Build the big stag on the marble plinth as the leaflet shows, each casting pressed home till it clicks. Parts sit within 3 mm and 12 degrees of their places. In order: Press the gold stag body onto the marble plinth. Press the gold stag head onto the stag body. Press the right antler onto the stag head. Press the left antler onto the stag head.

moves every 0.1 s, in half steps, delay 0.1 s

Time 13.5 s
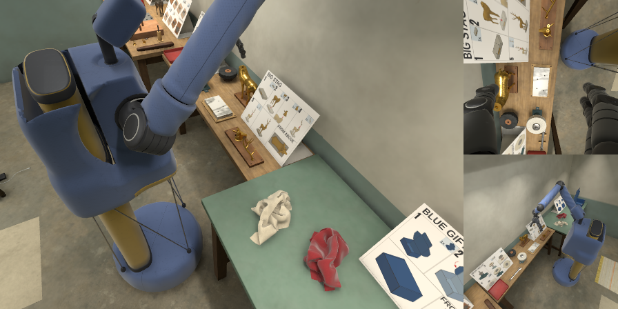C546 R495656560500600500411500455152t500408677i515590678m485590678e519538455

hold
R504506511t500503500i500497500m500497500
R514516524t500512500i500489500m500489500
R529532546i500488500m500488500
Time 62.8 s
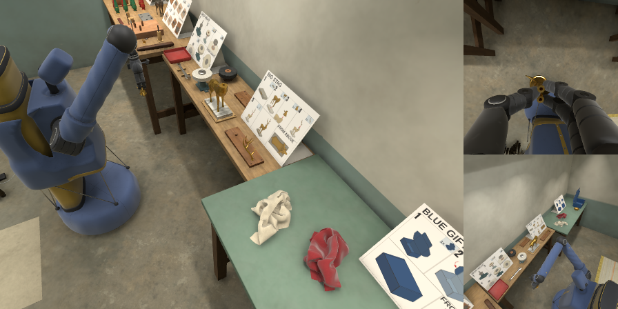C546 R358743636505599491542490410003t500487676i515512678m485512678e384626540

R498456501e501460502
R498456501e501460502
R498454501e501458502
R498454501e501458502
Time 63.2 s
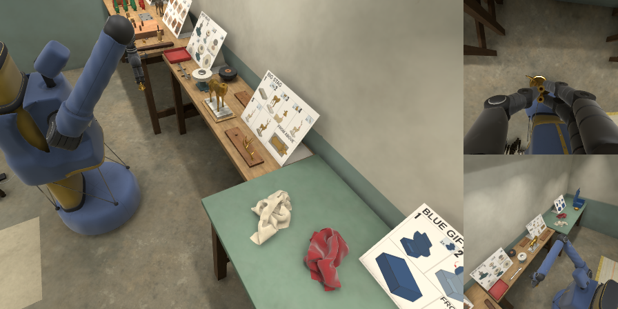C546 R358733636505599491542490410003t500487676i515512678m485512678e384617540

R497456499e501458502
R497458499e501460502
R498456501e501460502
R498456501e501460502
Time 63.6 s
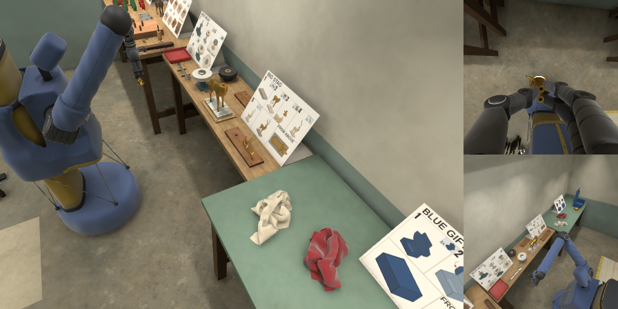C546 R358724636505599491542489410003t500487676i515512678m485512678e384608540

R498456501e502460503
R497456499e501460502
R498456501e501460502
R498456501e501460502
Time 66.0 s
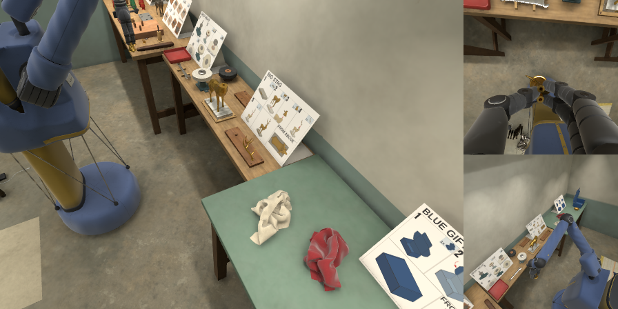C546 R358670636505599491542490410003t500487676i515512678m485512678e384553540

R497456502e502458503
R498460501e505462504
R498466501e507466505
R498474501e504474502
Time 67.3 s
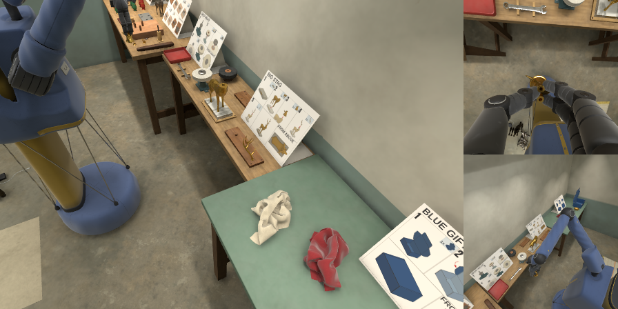C546 R358657636505599491542489410003t500487676i515512678m485512678e385540540

B514482501
R502498496 B519476501
B523471501
B526465501
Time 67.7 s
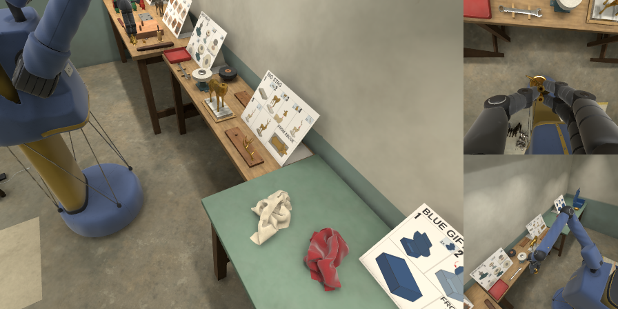C546 R366657632505599491542489410003t500487676i515512678m485512678e393540536

B530460501
B534456502
B537453502
B540449502
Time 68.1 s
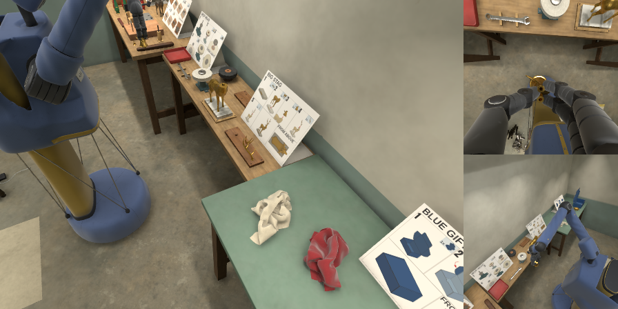C546 R383657621505599491543489410003t500487676i515512678m485512678e410540525

B542446502
B543444502
B544443502
B545442502
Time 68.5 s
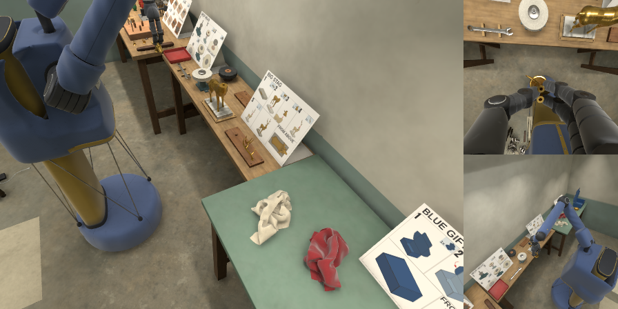C546 R407657606505599491543489410003t500487676i515512678m485512678e434540511

B546441502
B545441502
B544442502
B543444502
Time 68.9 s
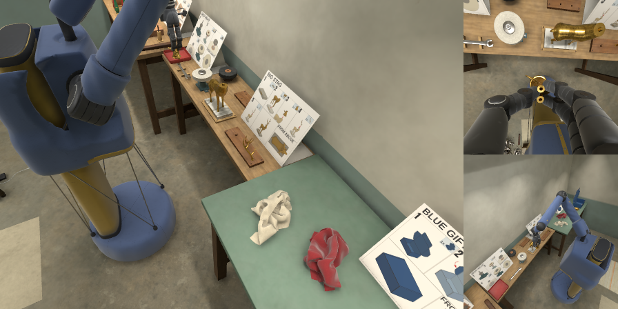C546 R433657591505599491544490411003t500487676i515512678m485512678e461540496

B542446502
B540449502
B537453502
B534456501
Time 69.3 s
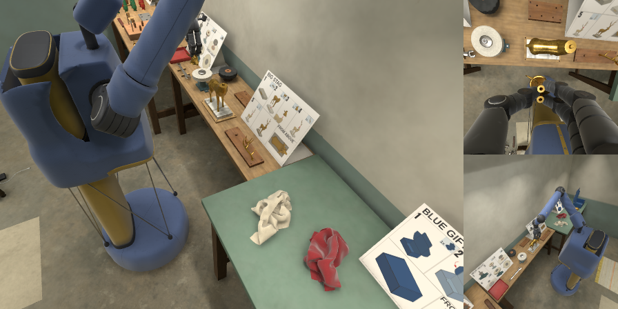C546 R457657576505599491544490411003t500487676i515512678m485512678e486540481

B531460501
B527465501
B522471501
B518476501
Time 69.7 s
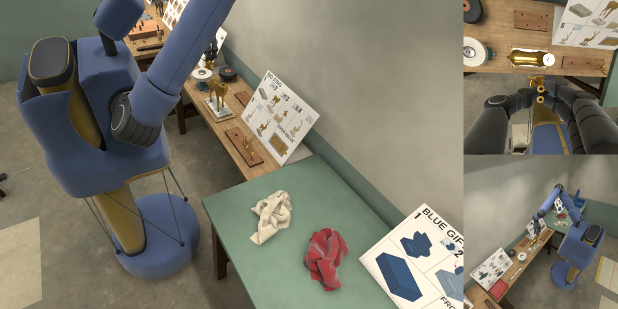C546 R476657565505599491545490411003t500487676i515512678m485512678e504540471

B514481501
B510487501
B505494500
hold
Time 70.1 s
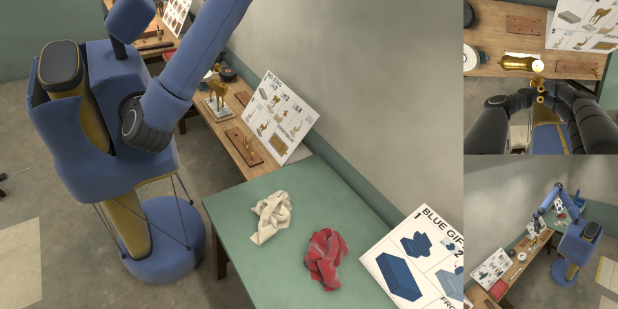C546 R484657560505599491545490411003t500487676i515512678m485512678e513540466

hold
hold
hold
hold
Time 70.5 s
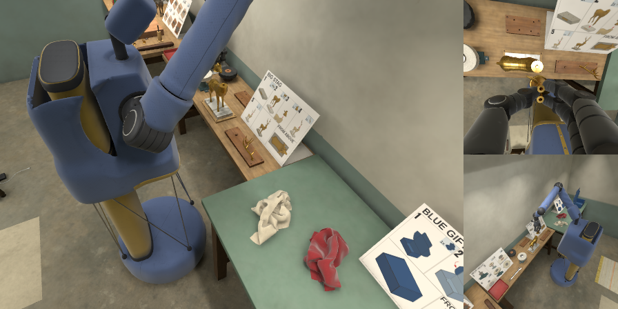C546 R484657560505599491545489411003t500487676i515512678m485512678e514540465

hold
hold
R497500502
R506512506
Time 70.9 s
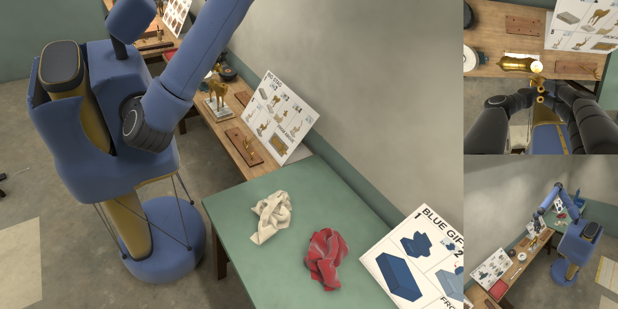C546 R485657560505599491545490411003t500487676i515512678m485512678e514540465

R516528512499500498500
R528552521
R531568526499500498500
R523564519
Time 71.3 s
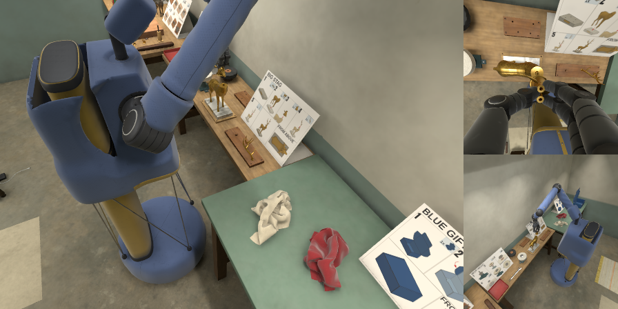C546 R489666563506599490545489411003t500487676i515512678m485512678e516543469

R508544509499500498500
R501520502
R497504499
hold
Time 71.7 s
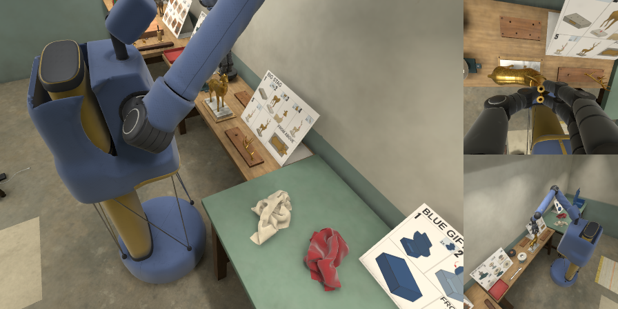C546 R492674565506599489545488411003t500487676i515512678m485512678e519549475

hold
R498502501
R497506499
R496508498
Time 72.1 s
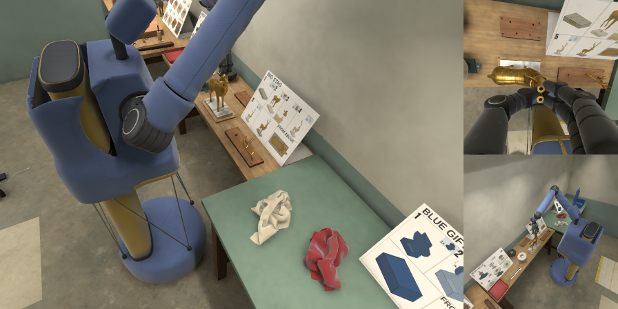C546 R492675565506599490545488411003t500487676i515512678m485512678e519549475

R496508498502500499500
R497508499
R497506499
R497506499
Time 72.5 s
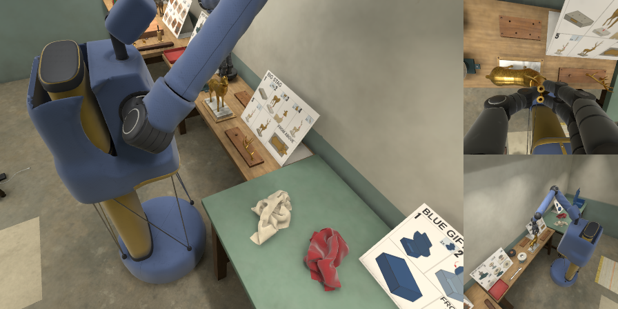C546 R492677565507599490545488411003t500487676i515512678m485512678e520550475

R497506499
hold
hold
R498504501
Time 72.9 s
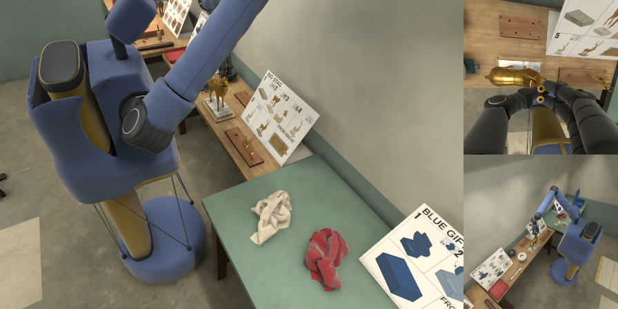C546 R492678564507599490545488411003t500487676i515512678m485512678e521551475

R498508501
R496512500
R496516500
R498522501t500529483m500475488
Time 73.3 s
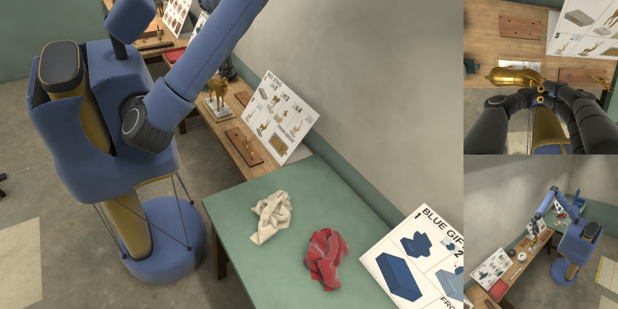C546 R492678564507599490544488411003t500487676i515512678m485512678e521551475

R498526501
R496530500
R498498501
R497498502500500500500
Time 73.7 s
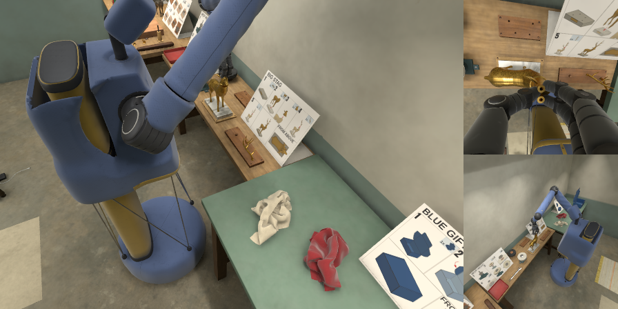C546 R492678564507599490544488411002t500488675i515513678m485513677e521551476

hold
hold
hold
hold
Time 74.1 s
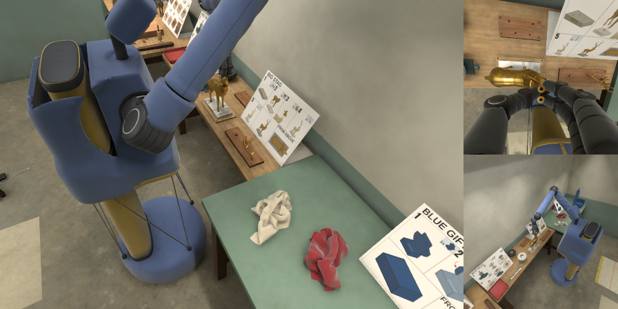C546 R492678565507599490544488411002t500488675i515513678m485513678e521551476

hold
R495504499
R494508497
R494512497
R494516497
